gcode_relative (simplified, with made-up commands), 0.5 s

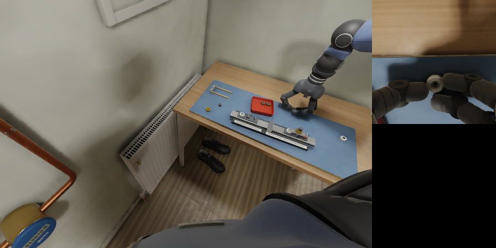R 529 -677 25, 0 0 -100, -78 -63 0, 9, tips 0 -18 159, 15 19 161, -15 6 159. Base. Camera 140 -17 607, 60 -17 -78, -26 -96 1

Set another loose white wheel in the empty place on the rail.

G91 G1 X-8.0 Y63.6 Z67.4 A0.1 B-0.4 C18.4 S0.0
